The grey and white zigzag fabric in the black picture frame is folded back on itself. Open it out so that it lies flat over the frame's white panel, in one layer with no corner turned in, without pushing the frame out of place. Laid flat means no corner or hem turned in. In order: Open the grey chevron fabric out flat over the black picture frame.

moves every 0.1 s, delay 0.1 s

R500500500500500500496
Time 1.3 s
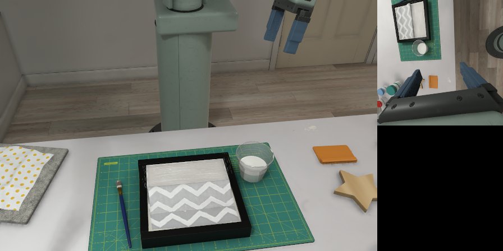C538 R553592440477595480476514596094e557545473

R496502493498500498500
R490506483495499496488
R482510471492499493500
R477513461490499491490
R473515455489499491500
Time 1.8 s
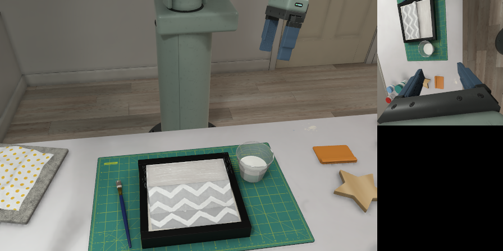C538 R548595431485595472477524594078e551547471

R472516454489499492491
R471516455490499493500
R472516456492499495490
R471518456493500496500
R471520456494501498488
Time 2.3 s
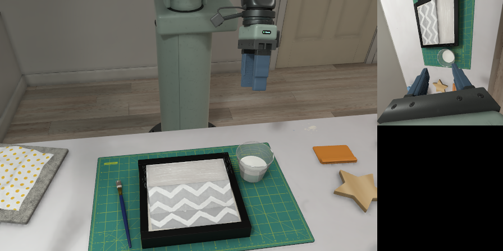C538 R533604407497590456480542588055e531557458

R470520457496501500500
R471521457498501502485
R470522459500502504500
R470525460503503506483
R470526463506504509500
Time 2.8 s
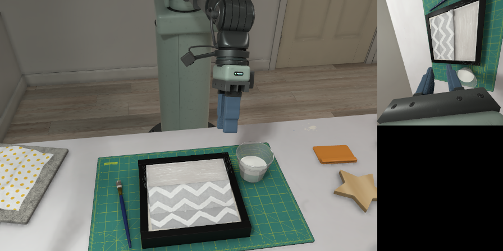C538 R517615385494588453481545587028e518567439

R471528465508505511489
R474526471510505513500
R477526476512506514500
R482522482513506513500
R485520486513505513500
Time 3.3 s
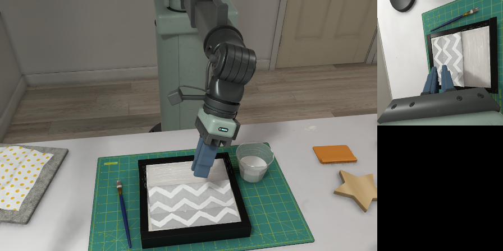C538 R503629368471591471482525595012e517578412

R488518490513505512500
R491515493512504511500
R493512496510504509500
R495509498508503506500
R497504499505502503500
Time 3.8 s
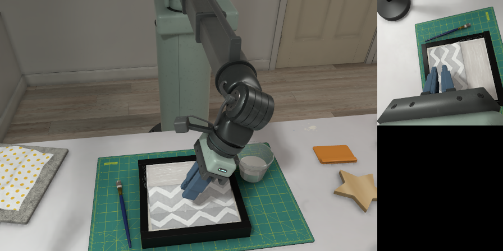C538 R497637364452587493487501599012e522588394

R499502500
R500500501500500501500
hold
hold
R501507500
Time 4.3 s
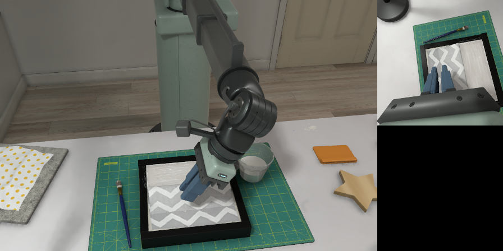C538 R497638364450586496488497599012e523589391

R503516501
R504522501
R503524501
R502521500
R501515500
